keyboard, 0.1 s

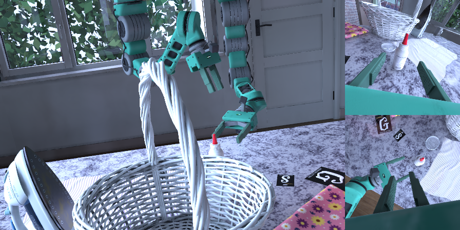R 112 283 1135, 27 92 -28, -72 0 -70, 32. L 125 441 1105, -57 23 -79, -81 0 59, 80. Base. Camera 540, -4 29 96, 99 13 0

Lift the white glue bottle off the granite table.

L> a5 f7 s7
